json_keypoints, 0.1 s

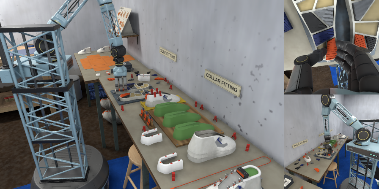R 151 -451 52, 0 0 -100, -99 -12 0, 30, tips 0 -27 176, 30 21 178, 0 26 178, -30 23 178. Base. Camera -1347 -595 717, 90 -1 -44, -2 -100 -3
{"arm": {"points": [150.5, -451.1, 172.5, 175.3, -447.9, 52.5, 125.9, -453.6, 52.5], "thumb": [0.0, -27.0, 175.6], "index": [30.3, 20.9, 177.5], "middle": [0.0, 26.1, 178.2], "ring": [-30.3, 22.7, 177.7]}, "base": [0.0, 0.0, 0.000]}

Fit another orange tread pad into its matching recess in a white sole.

{"arm": {"points": [150.1, -450.8, 172.7, 175.7, -447.5, 52.7, 124.8, -453.4, 52.7], "thumb": [0.0, -27.9, 175.6], "index": [30.3, 21.9, 177.5], "middle": [0.0, 27.1, 178.2], "ring": [-30.3, 23.8, 177.8]}}
